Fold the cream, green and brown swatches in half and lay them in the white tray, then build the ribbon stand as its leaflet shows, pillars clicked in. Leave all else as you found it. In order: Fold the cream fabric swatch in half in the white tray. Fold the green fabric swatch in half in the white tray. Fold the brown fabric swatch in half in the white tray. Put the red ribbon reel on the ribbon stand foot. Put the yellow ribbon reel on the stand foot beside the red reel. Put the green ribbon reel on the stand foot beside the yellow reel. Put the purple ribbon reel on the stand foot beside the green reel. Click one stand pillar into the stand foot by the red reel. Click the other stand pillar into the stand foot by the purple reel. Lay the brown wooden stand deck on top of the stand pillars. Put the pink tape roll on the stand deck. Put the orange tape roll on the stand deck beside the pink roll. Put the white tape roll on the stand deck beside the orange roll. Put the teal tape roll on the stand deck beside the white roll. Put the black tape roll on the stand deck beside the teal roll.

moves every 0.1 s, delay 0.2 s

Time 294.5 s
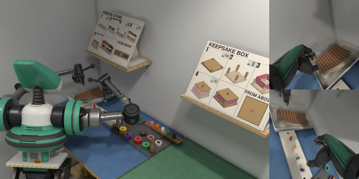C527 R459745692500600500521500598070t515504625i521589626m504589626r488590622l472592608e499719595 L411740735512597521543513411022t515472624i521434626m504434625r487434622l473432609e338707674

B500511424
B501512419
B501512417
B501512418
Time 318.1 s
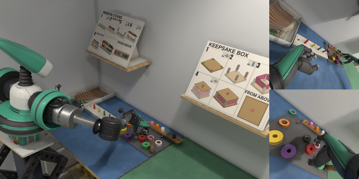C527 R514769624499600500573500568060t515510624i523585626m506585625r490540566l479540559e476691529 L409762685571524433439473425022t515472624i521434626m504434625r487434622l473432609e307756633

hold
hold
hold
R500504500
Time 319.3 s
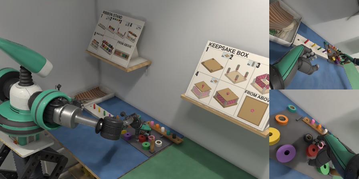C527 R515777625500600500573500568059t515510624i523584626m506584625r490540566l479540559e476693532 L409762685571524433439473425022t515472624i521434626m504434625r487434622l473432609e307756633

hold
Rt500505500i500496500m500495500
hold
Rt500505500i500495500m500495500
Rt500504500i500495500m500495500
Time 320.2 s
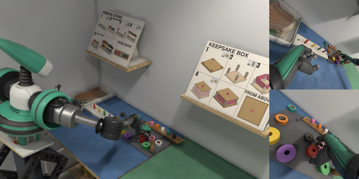C527 R515777625500600500573500568044t515516624i523576626m506575625r490540566l479540559e476693532 L409762685571524433439473425022t515472624i521434626m504434625r487434622l473432609e307756633

Rt501510499i500496499m500497499r500500498l500500498
Rt501517497i499494498m500494498r500500497
Rt501518496i499492498m500493497l500500497
Rt501518496i499490498m500491497r500500497
Rt501517497r500500497l501500498
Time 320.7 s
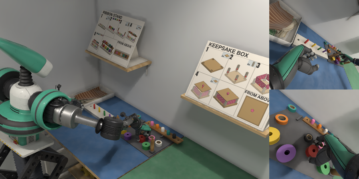C527 R515777625500600500573500568041t515518624i524575625m506574625r490540564l479540557e476693532 L409762685571524433439473425022t515472624i521434626m504434625r487434622l473432609e307756633

Rr500500497l501501498
Rr500500497l501501498
R499498500t502518497l500500498
R499489500r500501497l500500498
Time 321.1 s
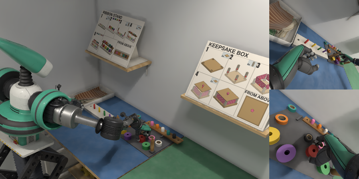C527 R515777625500600500573500568041t515518624i524574625m506574625r490540560l479540555e476693532 L409762685571524433439473425022t515472624i521434626m504434625r487434622l473432609e307756633

R499478501
R496465503r500501498l500501498
R492457507
R487453513500499500500r499501498
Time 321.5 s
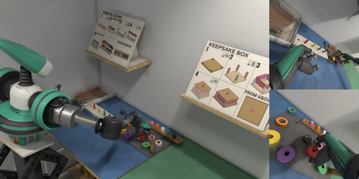C527 R514769625499600501574500568041t515518624i524574625m506574625r490541558l479541552e476691530 L409762685571524433439473425022t515472624i521434626m504434625r487434622l473432609e307756633

R482455518500498500500
R479460521499497500500
R477465524499497500500e505491515
R472478529500496500500
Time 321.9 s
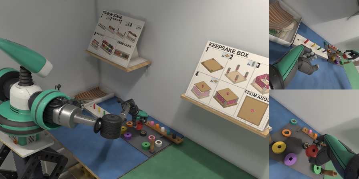C527 R508751632500600501572500569041t515518624i524574625m506574625r490542556l478541551e476688530 L409762685571524433439473425022t515472624i521434626m504434625r487434622l473432609e307756633

R467491534500495501500
R464499536500495501500
R464499538500495500500
R464499537500495500500e504500537
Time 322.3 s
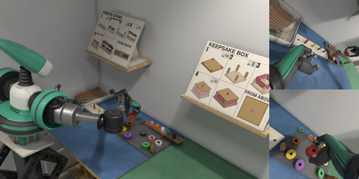C527 R495745645499600500568500574041t515518624i524574625m506574625r490542556l478541551e479687540 L409762685571524433439473425022t515472624i521434626m504434625r487434622l473432609e307756633

R464499537500495500500e502499538
R464499537500495500500e500500538
R463501537501495500500e498502539
R463505535500495501500e496504539
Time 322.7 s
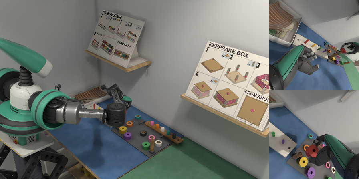C527 R481745660500600500562500578041t515518624i524574625m506574625r490542556l478541551e480687556 L409762685571524433439473425022t515472624i521434626m504434625r487434622l473432609e307755633

R463508534500495501500e494505538
R462509534501495500500e491506539
R462510534501494500500e489506538
R462509534501494500500
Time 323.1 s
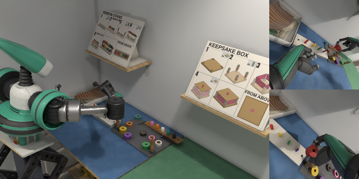C527 R466748674499600500557501582041t515518624i524574625m506574625r490542556l478541551e477689572 L409762685571524433439473425022t515472624i521434626m504434625r487434622l473432609e307756633

R464509533500495500500
R470507527500496500500
R478505520501497500500
R488502510501498500500
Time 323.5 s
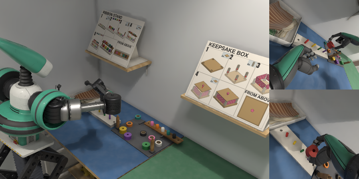C527 R452752687499600499551501586041t515518624i524574625m506574625r490542556l478541551e472692587 L409762685571524433439473425022t515472624i521434626m504434625r487434622l473432609e307756633

hold
hold
hold
R500500500
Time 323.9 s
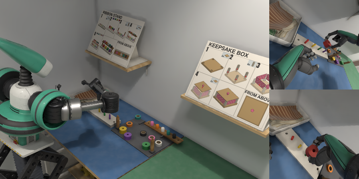C527 R449752690499600500549500587041t515518624i524574625m506574625r490542556l478541551e470693589 L409762685571524433439473425022t515472624i521434626m504434625r487434622l473432609e307756633

R497501504
R492503510
R484506518e487501520
R477509526e480503528
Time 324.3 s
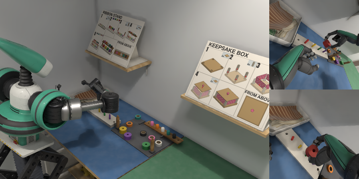C527 R447753692499600500549500587041t515518624i524574625m506574625r490542556l478541551e469694591 L409762685571524433439473425022t515472624i521434626m504434625r487434622l473432609e307756633

R472510531e474505532
R471511532e470508533
R475510529e471507528
R480508523
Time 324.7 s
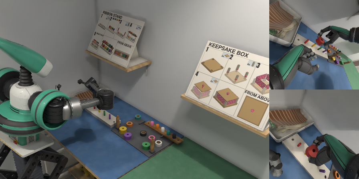C527 R437757704499600500549500587041t515518624i524574625m506574625r490542556l478541551e459695603 L409762685571524433439473425022t515472624i521434626m504434625r487434622l473432609e307756633

R487505514
R494502506
hold
hold
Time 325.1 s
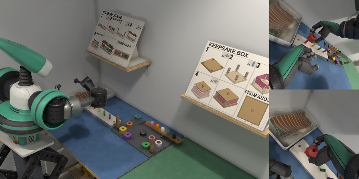C527 R431759710500600500549500587041t515518624i524574625m506574625r490542556l478541551e452697609 L409762685571524433439473425022t515472624i521434626m504434625r487434622l473432609e307756633

R500499500
hold
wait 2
R500502501
R499504502
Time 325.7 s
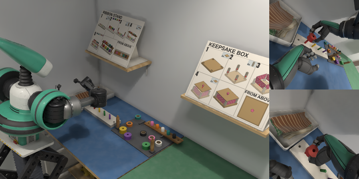C527 R432759710500600500549500587041t515518624i524574625m506574625r490542556l478541551e452697609 L409762685571524433439473425022t515472624i521434626m504434625r487434622l473432609e307756633

R498505503
R498505503
hold
hold
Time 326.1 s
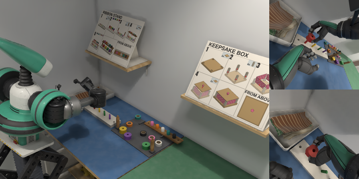C527 R431761712500600500549500587041t515518624i524574625m506574625r490542556l478541551e450698610 L409762685571524433439473425022t515472624i521434626m504434625r487434622l473432609e307756633

hold
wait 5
R500502500
R500504500
R499505500m500492498r500501500
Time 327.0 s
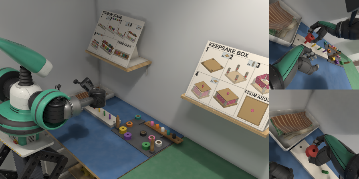C527 R431762712500600500549500587041t515518624i524574625m506574625r490542556l478541551e450699610 L409762685571524433439473425022t515472624i521434626m504434625r487434622l473432609e307756633

R499504499
R499504499
R500504499
hold
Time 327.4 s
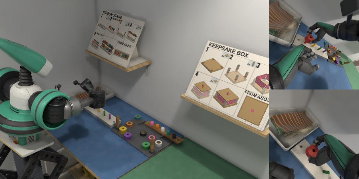C527 R431764711500600500549500587041t515518624i524574625m507574625r490542556l478541551e450700610 L409762685571524433439473425022t515472624i521434626m504434625r487434622l473432609e307756633

R500501500
hold
hold
hold
R500502500
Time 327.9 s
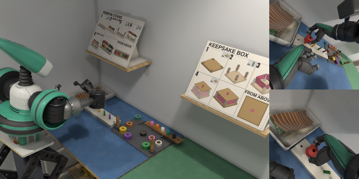C527 R431765711500600500549500587041t515518624i524574625m507574625r490542556l478541551e450700610 L409762685571524433439473425022t515472624i521434626m504434625r487434622l473432609e307756633

R500504500
R500508500
R500510500
R500512499
R500511499
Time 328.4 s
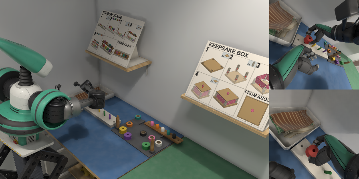C527 R431767712500600500549500587041t515518624i524574625m507574625r490542556l478541551e449702611 L409762685571524433439473425022t515472624i521434626m504434625r487434622l473432609e307756633

R499509500
R499507500
hold
hold
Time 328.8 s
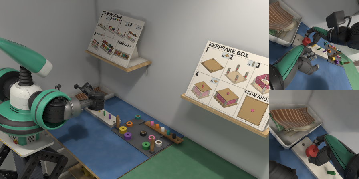C527 R431771712500600500549500587041t515518624i524574625m507574625r490542556l478541551e448704611 L409762685571524433439473425022t515472624i521434626m504434625r487434622l473432609e307756633

R500500500
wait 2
Rt501509498i499495499m500496499
Rt500499500i500499500m500499500
Ri500501500m500501500
Rt500499500i500502500m500502500
Rt500499500i500502500m500503500
Rt500498500i500503500m500503500
R500500500t500493500i500507500m500507500r500499502l500499502
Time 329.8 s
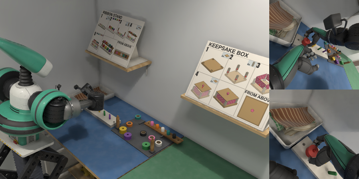C527 R431772712500600500549500587045t515516624i524576625m507576625r490542556l478541551e448704611 L409762685571524433439473425022t515472624i521434626m504434625r487434622l473432609e307756633

Rt500494500r500498506l500498505
Rt500496500
hold
Rr500500502l501500502
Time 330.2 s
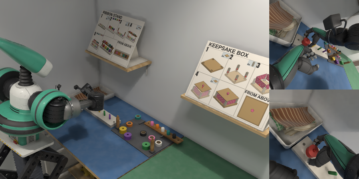C527 R431772712500600500549500587058t515510624i524583625m507583625r490540561l478539556e448704611 L409762685571524433439473425022t515472624i521434626m504434625r487434622l473432609e307756633

Rr500500502
Rr500500502l501500502
Rr500500502l500500502
Rr500500502
Rl500500501
Rr500500501
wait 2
R500490499t500499500i500502500m500502500e503492501
R501479498
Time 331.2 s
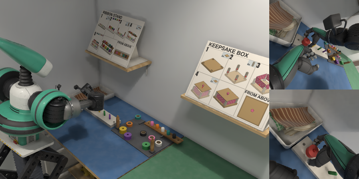C527 R431772712500600500549500587058t515510624i524583625m507583625r490540566l478539559e448704611 L409762685571524433439473425022t515472624i521434626m504434625r487434622l473432609e307756633

R508471491500502500500
R515470482499503500500t500499500
R523473472499504500500
R529478467500505500500e533486471
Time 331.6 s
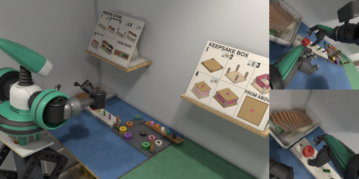C527 R433762708500600500551500586061t515509624i524585625m507585625r490540566l478539559e454699608 L409762685571524433439473425022t515472624i521434626m504434625r487434622l473432609e307755633

R532483463500505500500e533487467
R532483463499505500500e529488465
R532482463499506501500e526490464
R532483462499506501500e523490463
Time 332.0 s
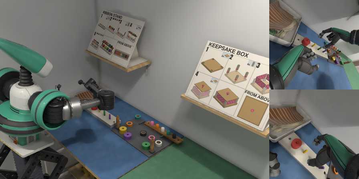C527 R445755694500600501557499582061t515508624i524585625m507585625r490540566l478539559e466694595 L409762685571524433439473425022t515472624i521434626m504434625r487434622l473432609e307756633

R532489461499505500500e521492461
R533492461499505500500e518493460
R533496460499506500500e516496458
R533496460499506500500e513496458
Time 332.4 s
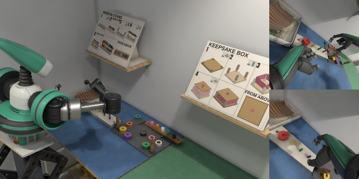C527 R458749679500600501563500578061t515508624i524585625m507585625r490540566l478539559e475690579 L409762685571524433439473425022t515472624i521434626m504434625r487434622l473432609e307755633

R532496460499505500500e510497458
R532496460500505500500e507496458
R533499461500505500500e505497457
R533502463500505500500e502498460
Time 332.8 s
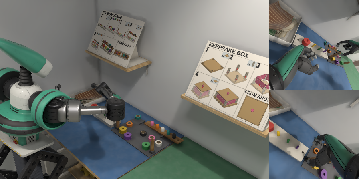C527 R471748662500600501569500573061t515508624i524585625m507585625r490540566l478539559e479689561 L409762685571524433439473425022t515472624i521434626m504434625r487434622l473432609e307756633

R530510467499505500500e500501466
R524519473499504500500e499503474
R514532484
R505542494
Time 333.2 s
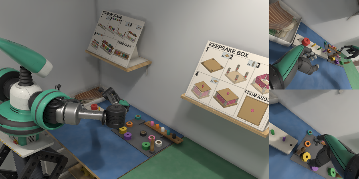C527 R483752649500600501573500568061t515508624i524585625m507585625r490540566l478539559e480689547 L409762685571524433439473425022t515472624i521434626m504434625r487434622l473432609e307756633

R500540499
R499531500
R499516500
hold
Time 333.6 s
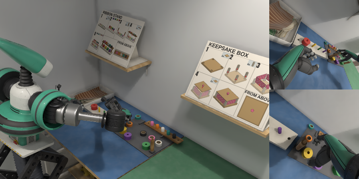C527 R485767647499600500574500568062t515508624i524585625m507585625r490540566l478539559e479694548 L409762685571524433439473425022t515472624i521434626m504434625r487434622l473432609e307756633

R500499500
hold
hold
R500502500
R500506500
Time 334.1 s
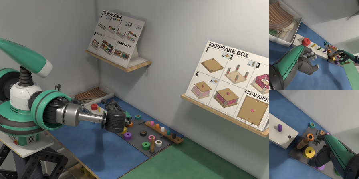C527 R485768647500600500574500568062t515508624i524585625m507585625r490540566l478539559e479695548 L409762685571524433439473425022t515472624i521434626m504434625r487434622l473432609e307756633

R500510500
R500512500
R501513500
R501513500
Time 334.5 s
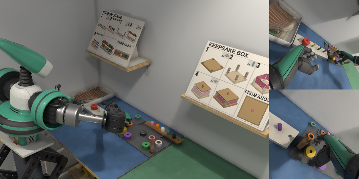C527 R485772647500600500574500568062t515508624i524585625m507585625r490540566l478539559e479696549 L409762685571524433439473425022t515472624i521434626m504434625r487434622l473432609e307756633

R500511500
R500508500
R500504500
hold
